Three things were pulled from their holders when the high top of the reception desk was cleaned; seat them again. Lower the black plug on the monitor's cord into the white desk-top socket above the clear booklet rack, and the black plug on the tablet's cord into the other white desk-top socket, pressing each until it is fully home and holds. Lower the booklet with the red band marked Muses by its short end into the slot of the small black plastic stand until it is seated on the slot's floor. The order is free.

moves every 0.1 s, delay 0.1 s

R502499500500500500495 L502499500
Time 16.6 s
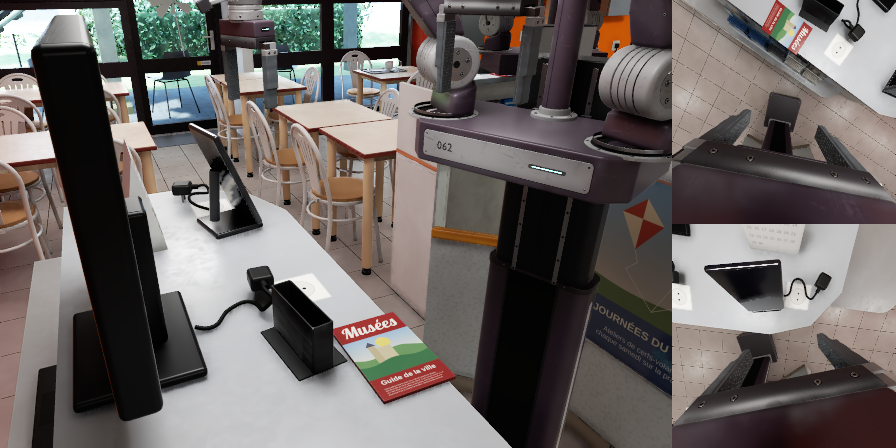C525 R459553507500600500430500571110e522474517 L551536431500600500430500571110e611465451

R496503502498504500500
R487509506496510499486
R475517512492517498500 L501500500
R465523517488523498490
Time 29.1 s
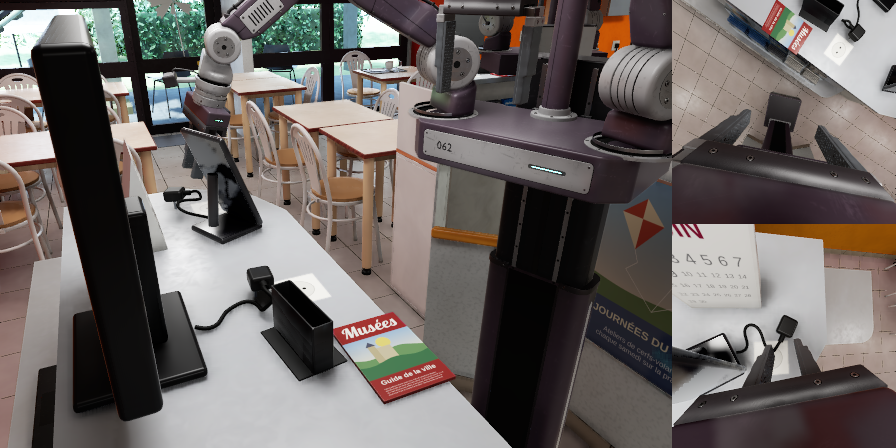C525 R425588506468595504436475573039e502493513 L551536431500600500430500571110e611465451

R498495500510469497504
R497495500510469497500
R497496500510469496504
R498496499510469496500
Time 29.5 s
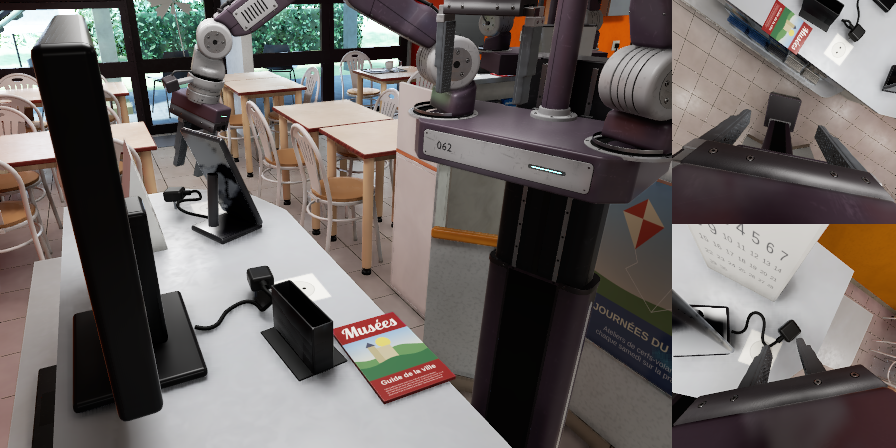C525 R424587506470595503412471539043e501494513 L551536431500600500430500571110e611465451

R498496499509469497503
R498496500508468497500
R497496500508468497504
R498497500508469497500
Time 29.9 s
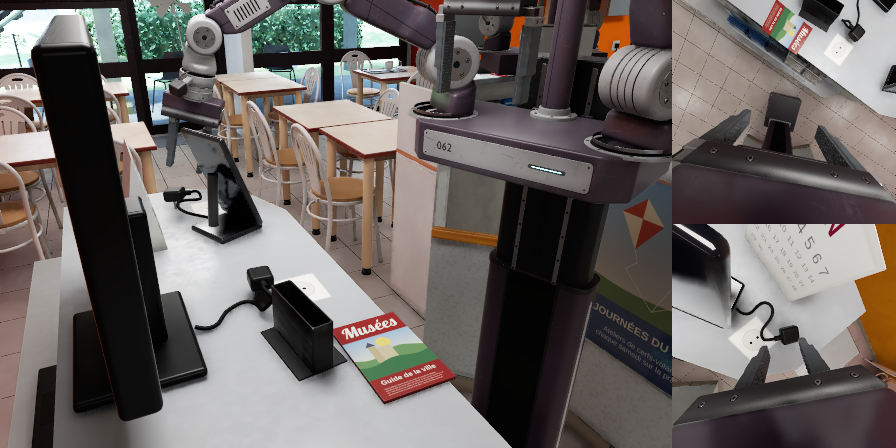C525 R422586505474597503404474492050e499497513 L551536431500600500430500571110e611465451

R498497500508469497503
R498497500507468497500
R498497499507468497503
R499498499507468497500
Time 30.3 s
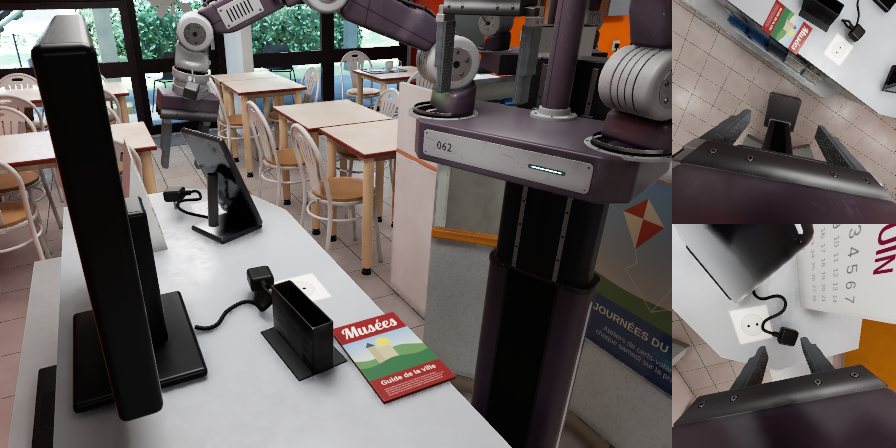C525 R420585505478597503420483443060e496502513 L551536431500600500430500571110e611465451

R499498499506468498500
R498498500505468498500
R498499500505468498505
R498500500506468498500
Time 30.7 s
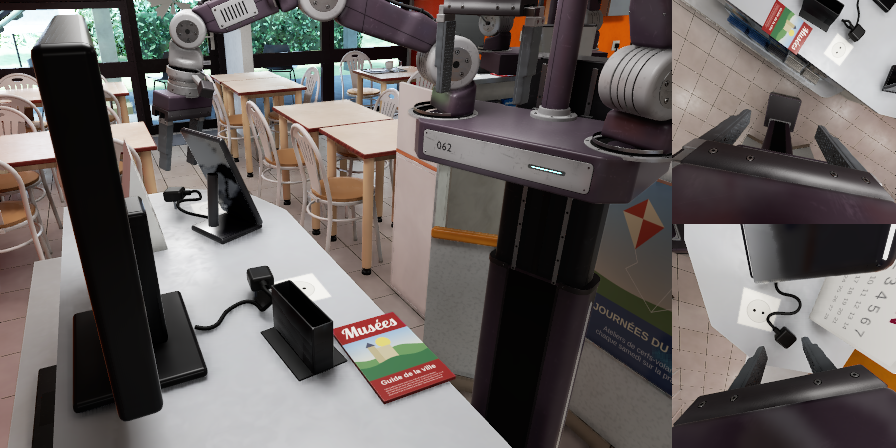C525 R419585505480598502449491414060e495505513 L551536431500600500430500571110e611465451

R499502500505469498500
R498507499504475498500
R498511500503484499500
R500509500501492500500
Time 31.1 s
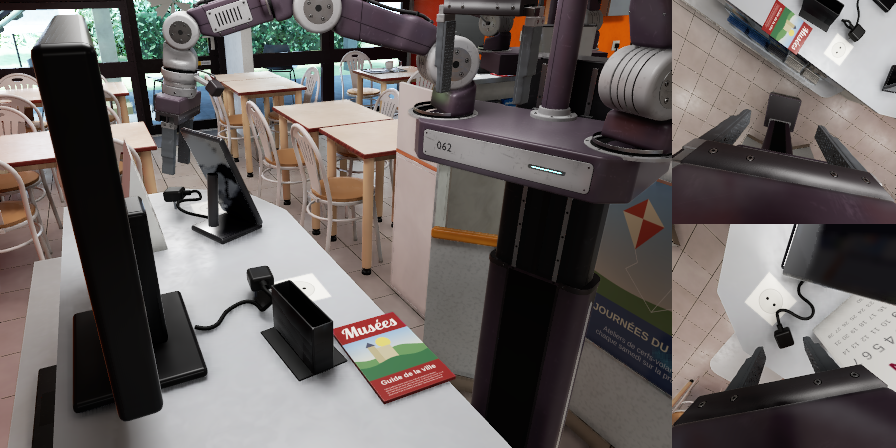C525 R418586505483598501489499401065e492510513 L551536431500600500430500571110e611465451

R501503500500497500500
hold
hold
hold
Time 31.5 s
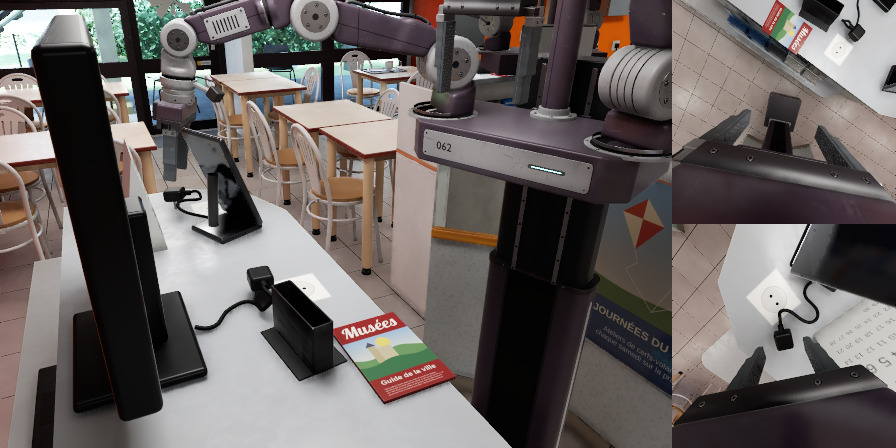C525 R417589505483599501497500400065e491513513 L551536431500600500430500571110e611465451

hold
R499507500500501500488
R498516500500501500487
R497521500500501499500
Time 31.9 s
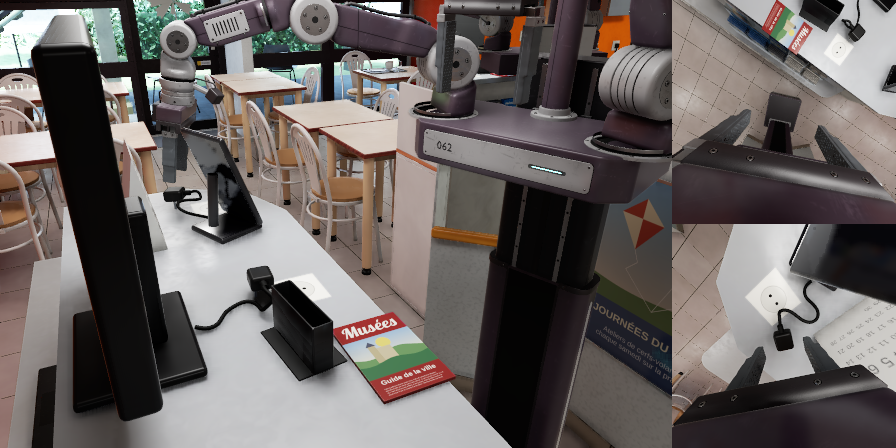C525 R417591505484599501496500400065e491514513 L551536431500600500430500571110e611465451

R497520500
R498518500
R499514500
R501508500
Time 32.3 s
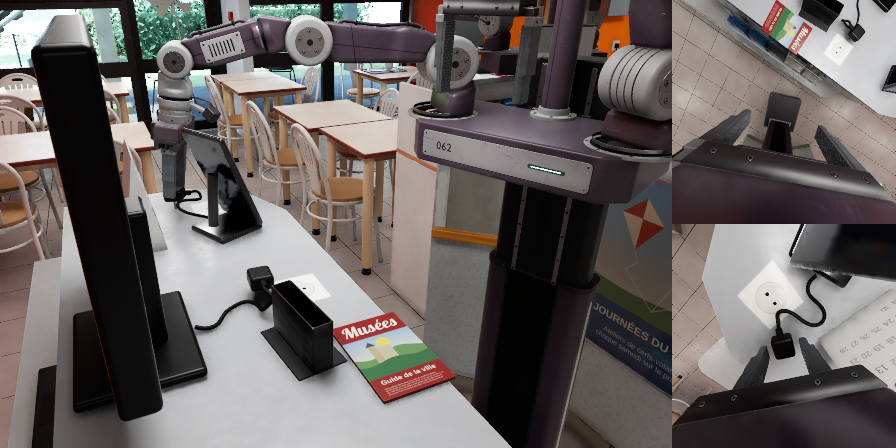C525 R415600505485599501495500400052e489524513 L551536431500600500430500571110e611465451

hold
hold
R502498500500500501460
R502499500500500501460
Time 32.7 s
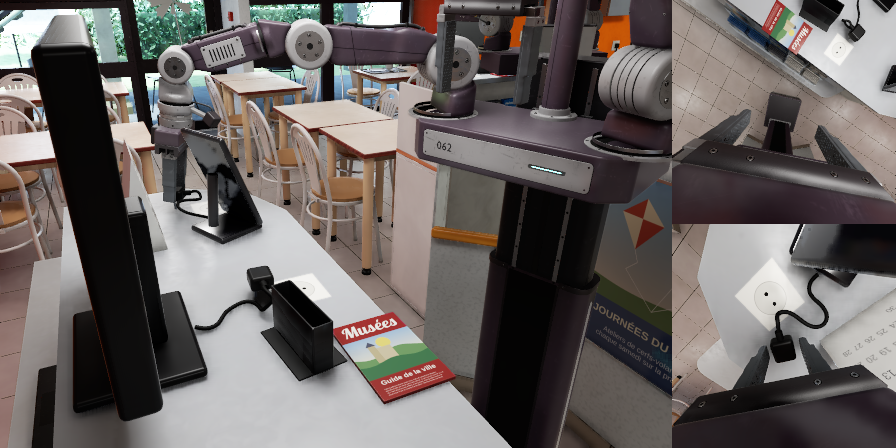C525 R415601505484599501495500400052e488526513 L551536431500600500430500571110e611465451

R501499500500500500460
R502499500500500500465
hold
hold
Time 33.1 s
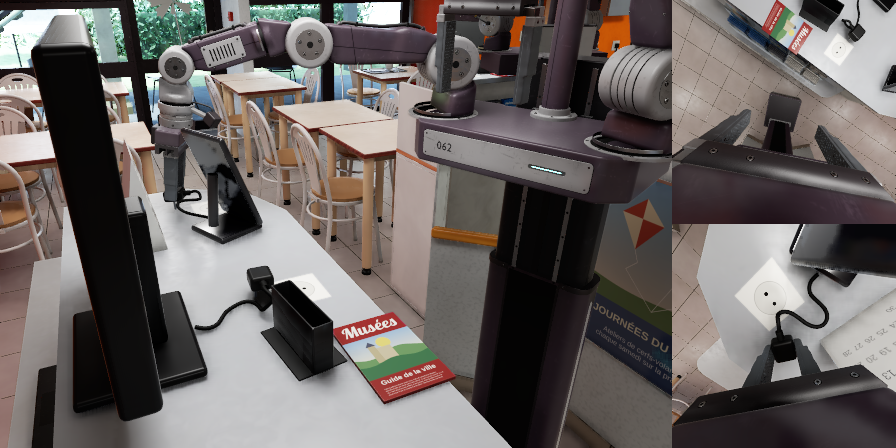C525 R415601505484599501495500400035e488525513 L551536431500600500430500571110e611465451

hold
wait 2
R504489500500505500500
R506480501500512500500
R511477500500520501500
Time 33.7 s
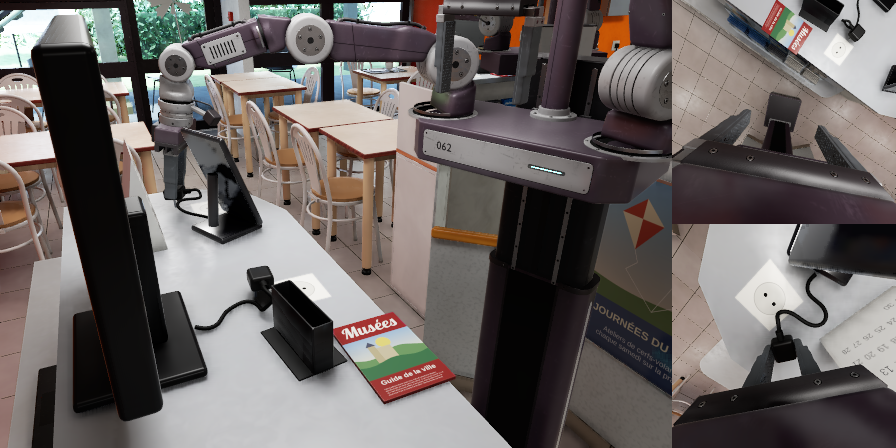C525 R415598505484599502487500401035e489521513 L551536431500600500430500571110e611465451

R517481500501527501500
R521486499501530502500
R523490500501530501500
R524494499501530501500
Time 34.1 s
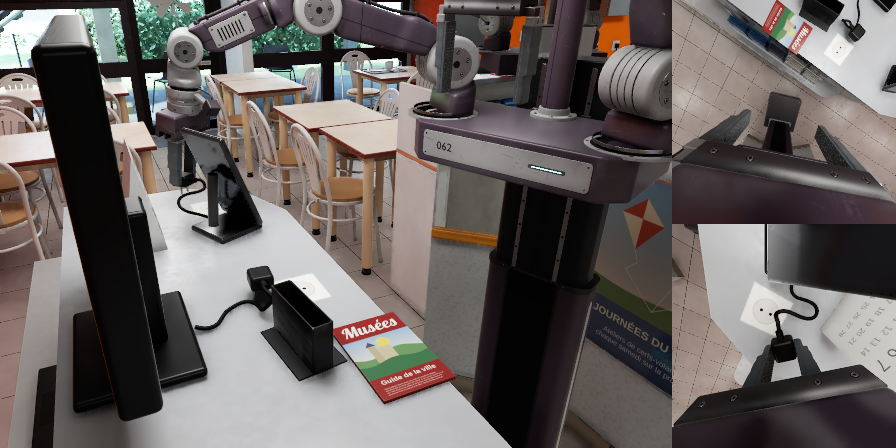C525 R421593505483598509454500411035e493510511 L551536431500600500430500571110e611465451

R524497500501531501500
R522500500500531501500
R520501499500530500500
R517504499500525500500
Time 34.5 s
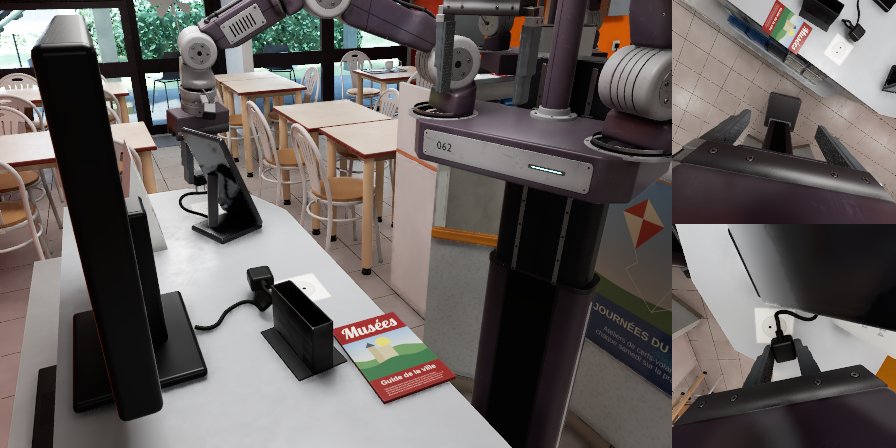C525 R430592505487598516420500440035e497503508 L551536431500600500430500571110e611465451

R513506499500518500500
R508504500500510500500
R504501500
hold
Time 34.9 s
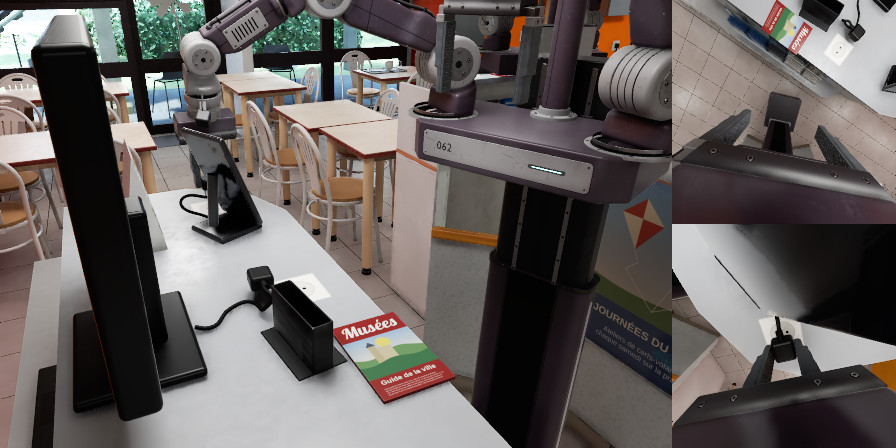C525 R434595505492598519409500459035e497503507 L551536431500600500430500571110e611465451

hold
hold
R502506499
R502514499
R502515500
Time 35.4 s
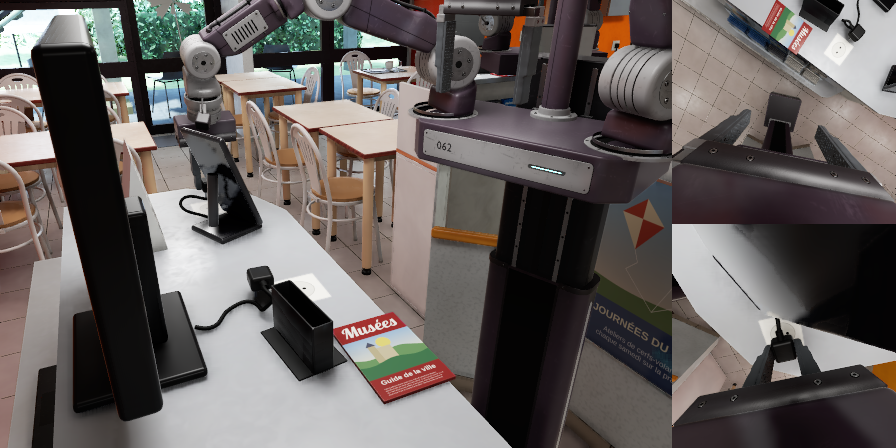C525 R434598505492598519409500459035e496504506 L551536431500600500430500571110e611465451

R501511500
R501508500500501500500
R502507500
R502503499
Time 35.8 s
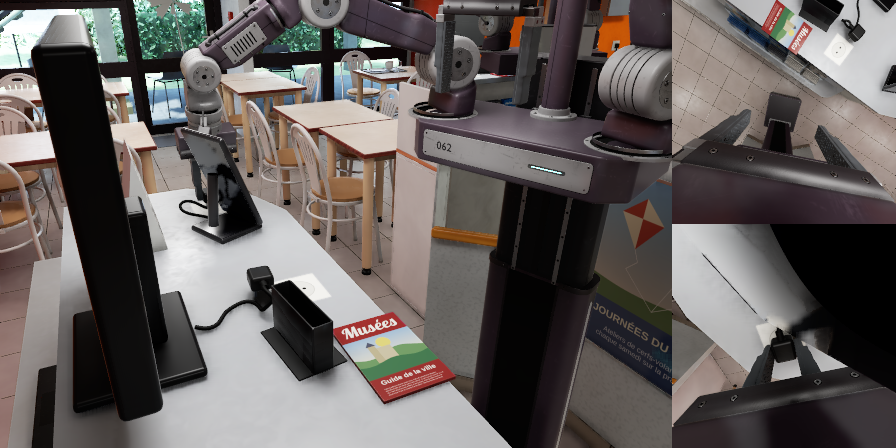C525 R434602505492598519408500460035e495507506 L551536431500600500430500571110e611465451

R502501499
hold
hold
R502505499
R502510499
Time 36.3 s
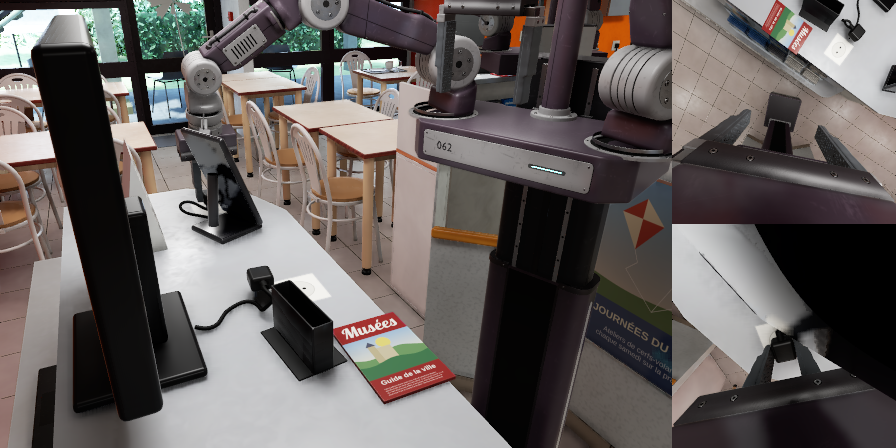C525 R434603505492598519408500460035e495507506 L551536431500600500430500571110e611465451

R502514499
R502514500
R502516500
R502516500
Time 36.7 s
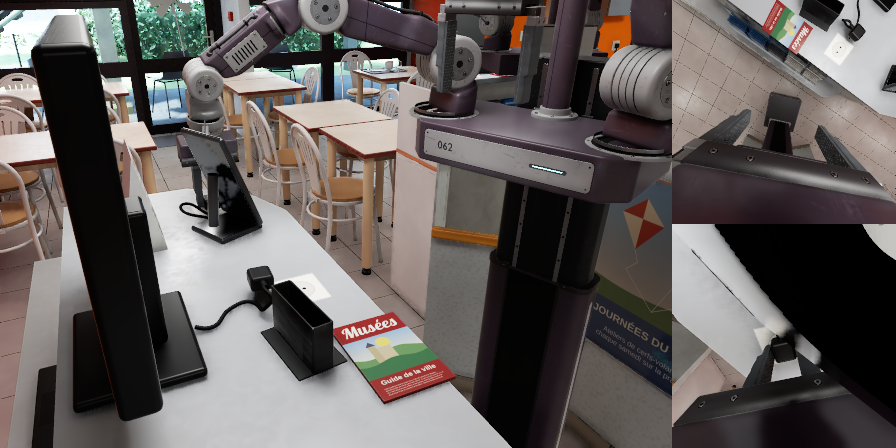C525 R434606505491598519408499460035e494509506 L551536431500600500430500571110e611465451

R502517500
hold
hold
R502509500
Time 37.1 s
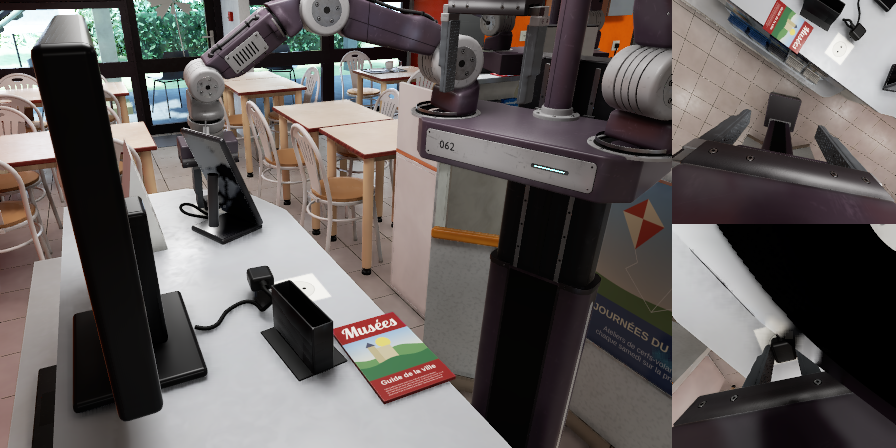C525 R434606505491598519409499460035e494510506 L552536431500600500430500571110e611465451

R502502499
R502499499
R502498499
R502497499
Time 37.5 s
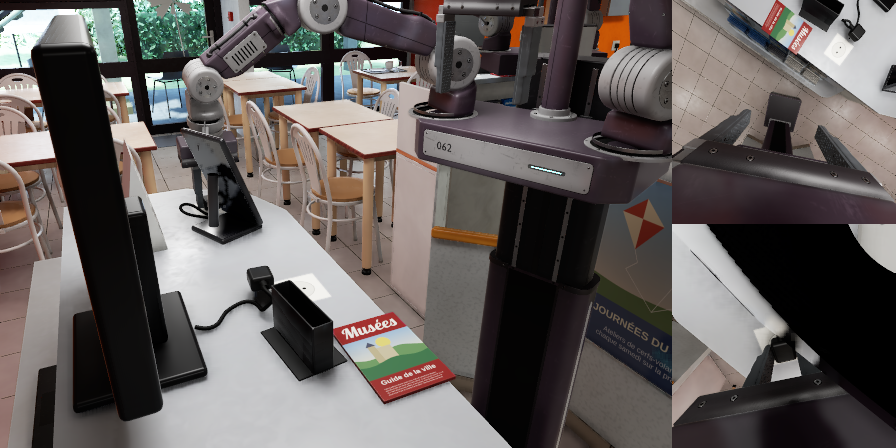C525 R434606505491598520408500460035e494509506 L551536431500600500430500571110e611465451

hold
hold
R502497499499500500510
R502498499499500500508
hold
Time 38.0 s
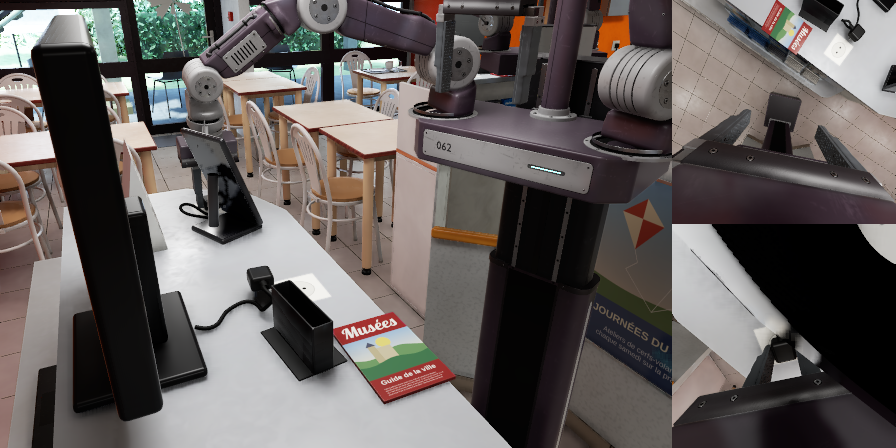C525 R434606505491598519408500460035e494509506 L551536431500600500430500571110e611465451

hold
R503492499500500500500
R503482499
R507472497
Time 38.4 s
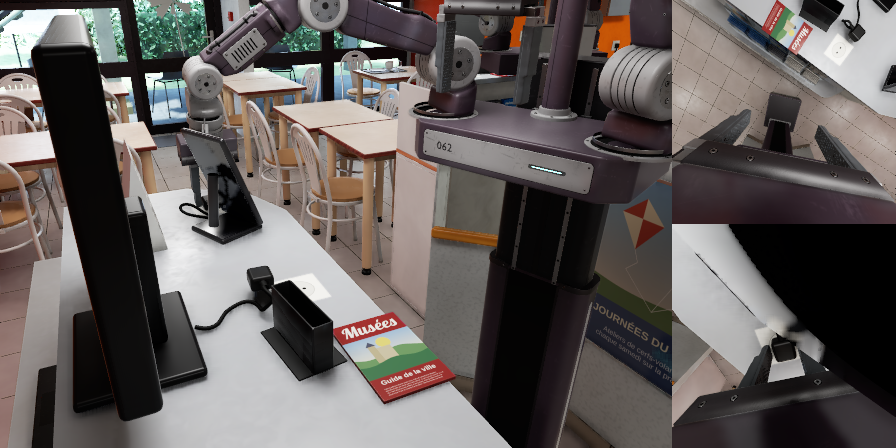C525 R434604505491598519409500460043e495508506 L551536431500600500430500571110e611465451

R514468495499501499500
R524464491498503498504
R534462486497504497500
R539462481496503497504
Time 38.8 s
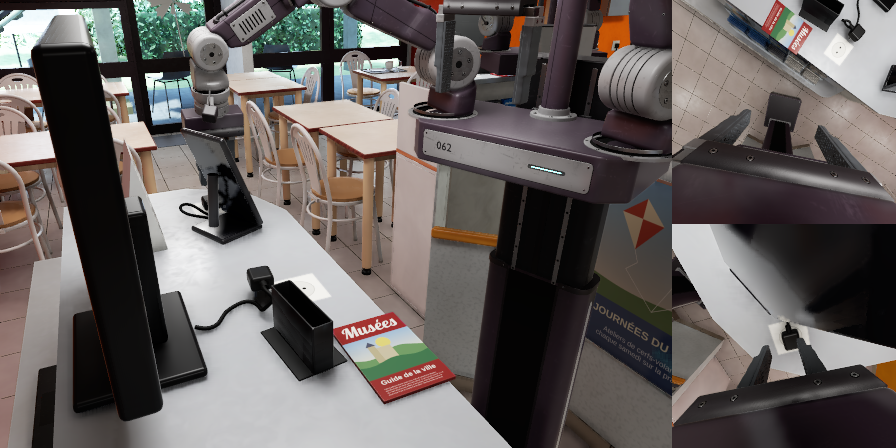C525 R441590502493598517407500462047e500498506 L551536431500600500430500571110e611465451

R540463477495502497500
R540465472494501497503
R538468467494501497500
R536473461494500498500
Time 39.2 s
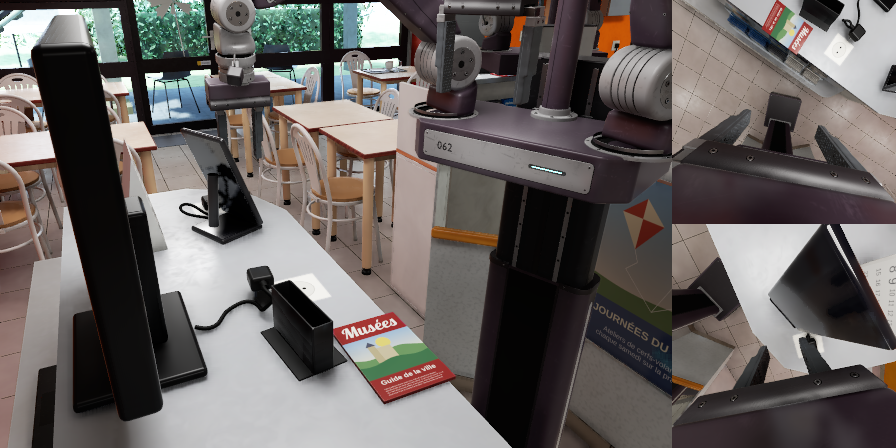C525 R456576492496599510407500464052e512483506 L551536431500600500430500571110e611465451

R534477456494499498500
R530482452493498498505
R526487448493497497500
R522493445492497496500
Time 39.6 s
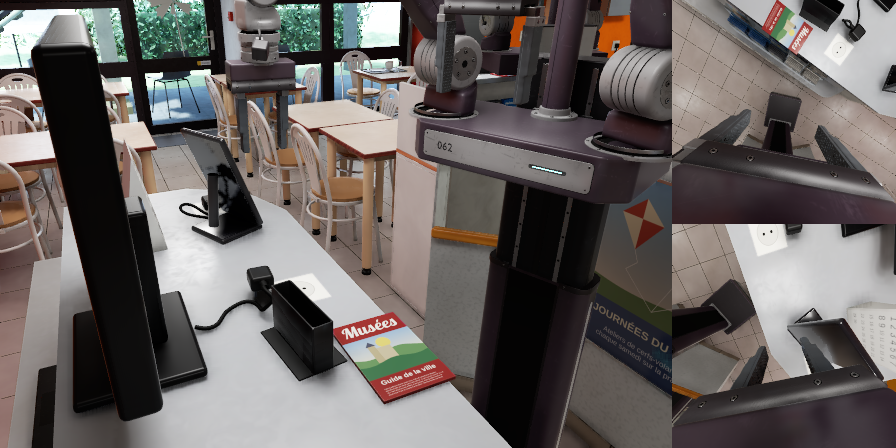C525 R469567474498600501407499463057e522477503 L551536431500600500430500571110e611465451

R517500443492498496500
R511507442493499496504
R505512442493500496500
R500518444493501496503
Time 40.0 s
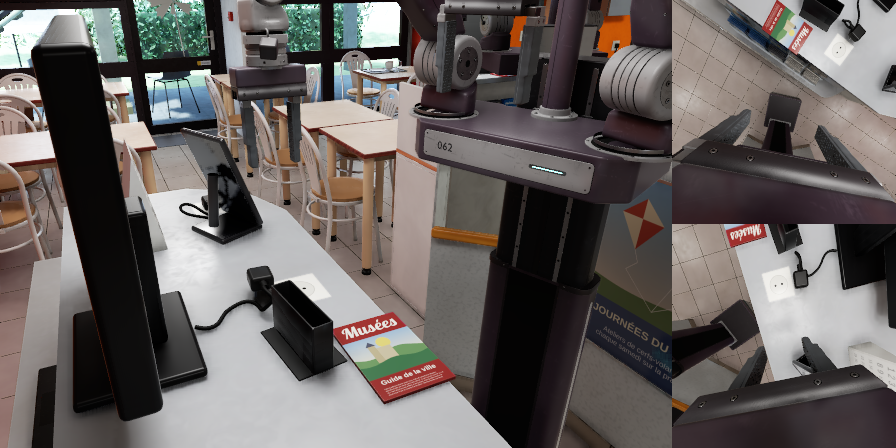C525 R475568450504600492408500461061e522481495 L551536431500600500430500571110e611465451

R495524446492502497500
R491528450492503498500
R487531455492503498500
R488530465493503499500
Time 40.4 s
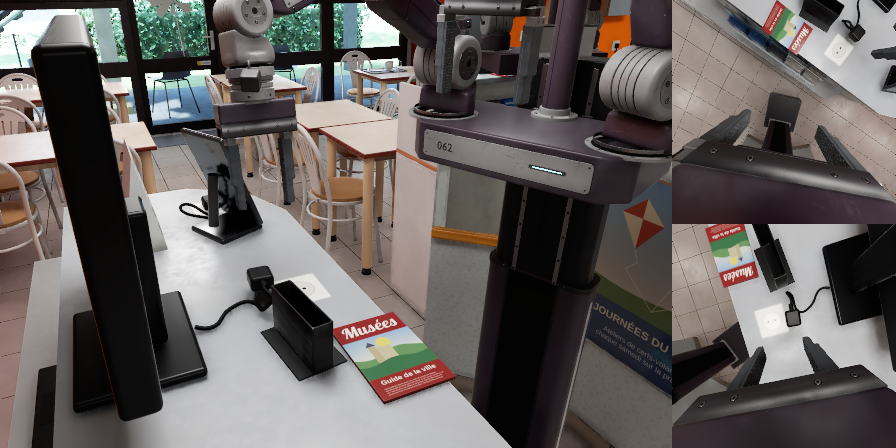C525 R473578429508598483407501463064e515494483 L551536430500600500430500571110e611465451

R493527477495502500500
R498519488497501500503
R500510495
hold
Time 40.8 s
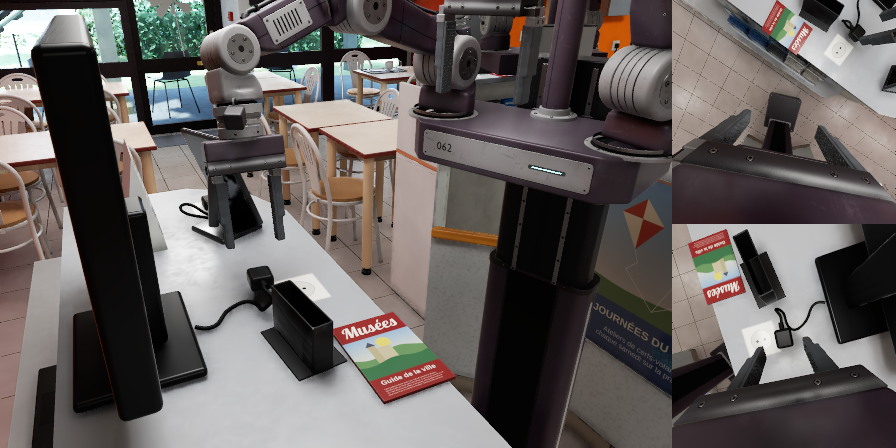C525 R470588420509597478406501465065e510507478 L551536431500600500430500571110e611465451

hold
hold
hold
hold
hold
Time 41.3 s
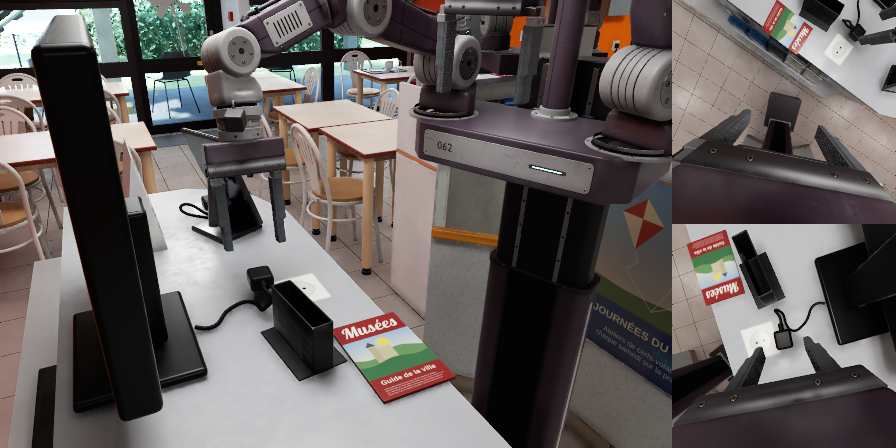C525 R470588420509597477406500466067e510508478 L551536431500600500430500571110e611465451

hold
R502499501
hold
R502504499502500501487
R503513497505500502500
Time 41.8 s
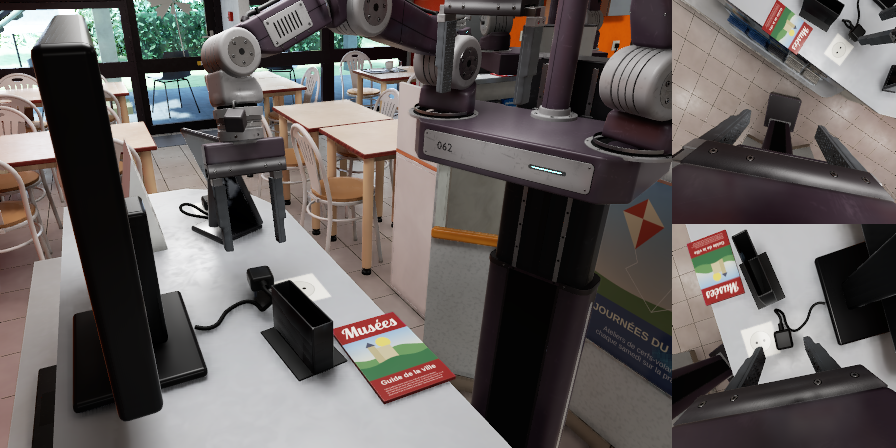C525 R470588420508597477406500466067e510508478 L551536431500600500430500571110e611465451

R504521496506501502497
R504523496504501502500
R503521496502500501500
R503518498
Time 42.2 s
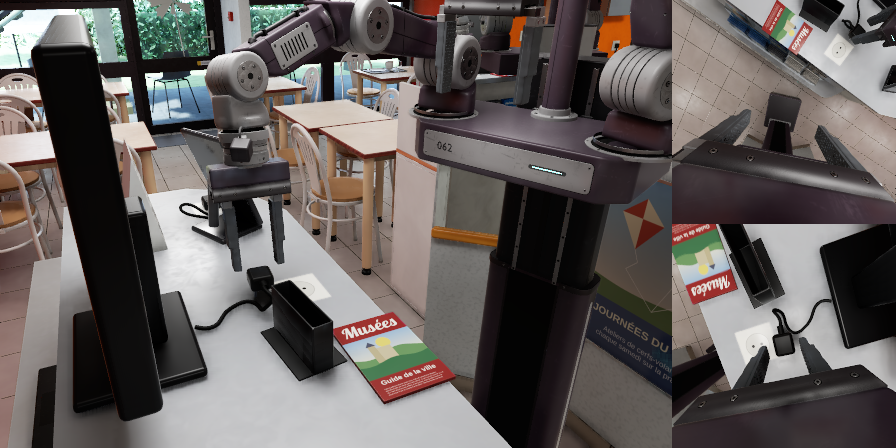C525 R471597418506599484406500466052e511514474 L551536430500600500430500571110e611465451

R502513499
hold
R501501500
hold
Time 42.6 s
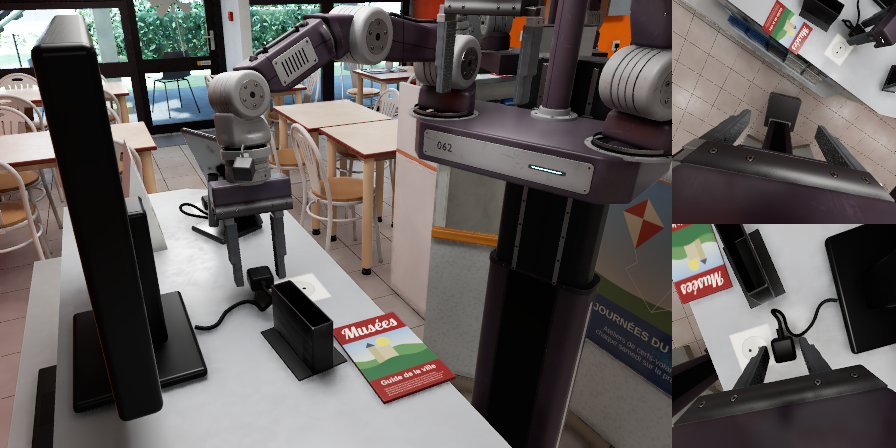C525 R471601417506599484406500466052e510518472 L551536431500600500430500571110e611465451

R502499501500500500460
R501499501500500501460
R501499501500500501460
R501499501500500500460
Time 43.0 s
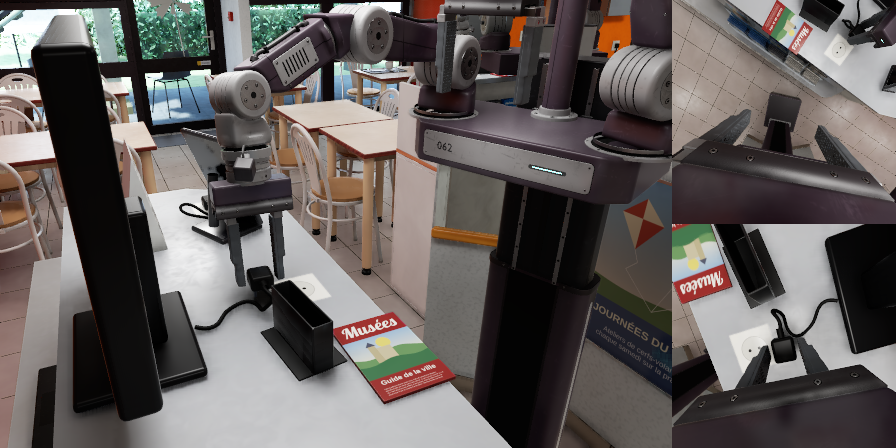C525 R471601417505599485406500466036e510518472 L551536430500600500430500571110e611465451

R501499500500500500490
R501499500500500500490
R502499501500500500490
hold
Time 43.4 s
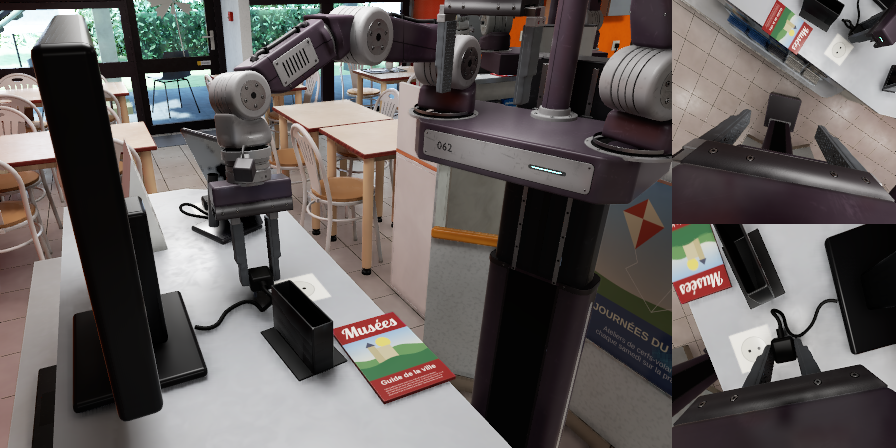C525 R471601417506599485406500466035e510519472 L551536431500600500430500571110e611465451

hold
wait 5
R500499501
hold
hold
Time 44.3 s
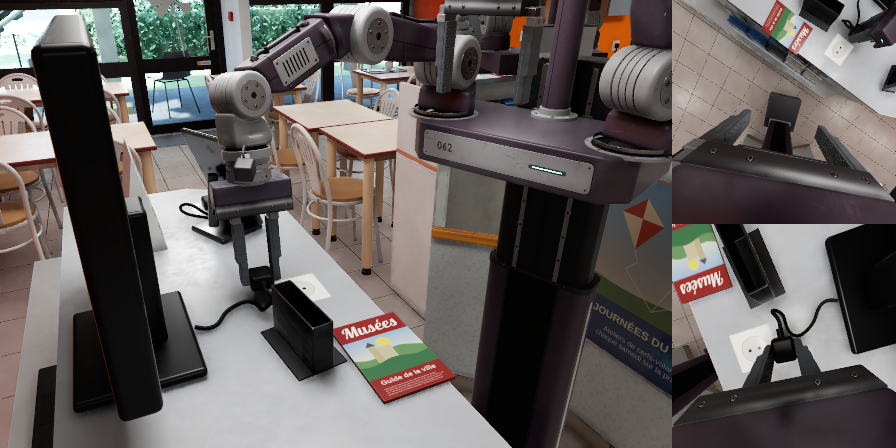C525 R471601417506599485406500466035e510518472 L551536431500600500430500571110e611465451

hold
R502491503
R504482505
R511477509499498500500
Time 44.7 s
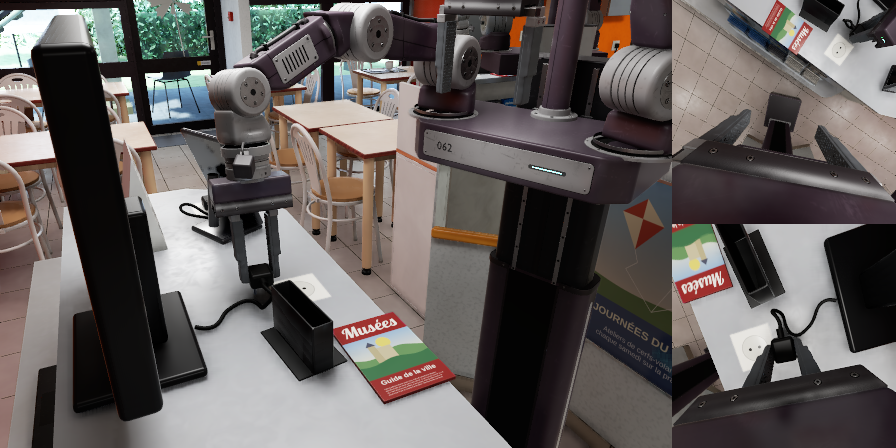C525 R471599418505599485406500466035e511517473 L551536430500600500430500571110e611465451

R520477512498497499500
R528484511498496499500
R532494507499496499500
R527503502500496499500
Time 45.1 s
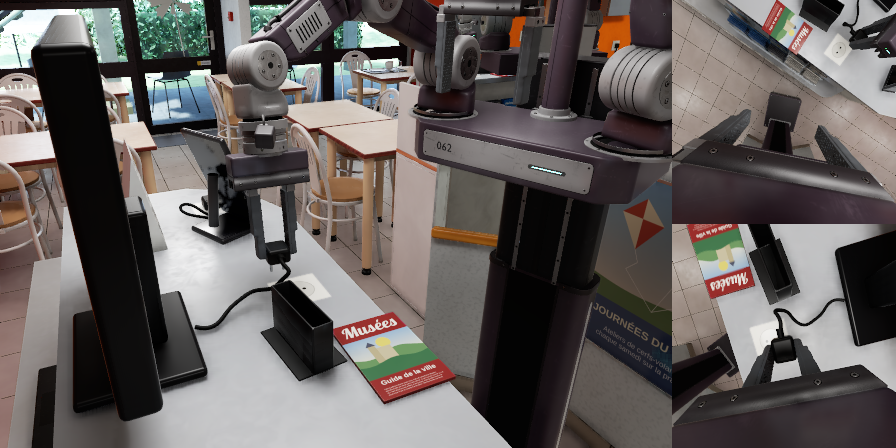C525 R479592421506598482407499462035e515502476 L551536431500600500430500571110e611465451

R518507498500497499500
R510505497
R505502500
hold
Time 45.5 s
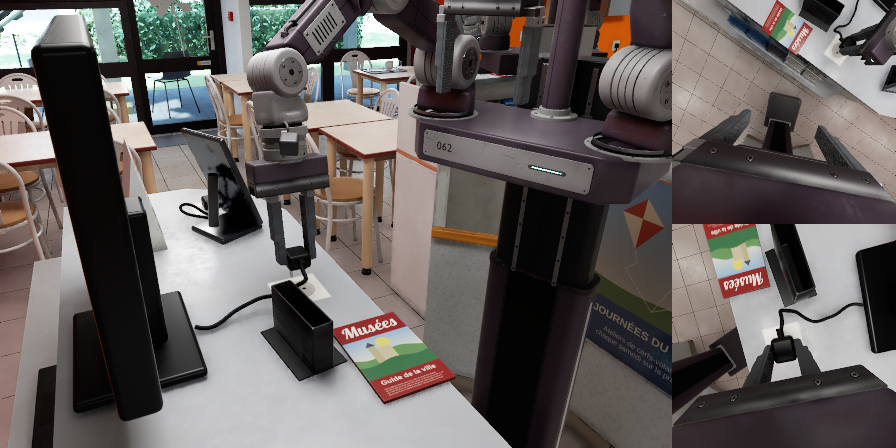C525 R485595421507598483408500460035e518499476 L551536430500600500430500571110e611465451

hold
R503498501
hold
hold
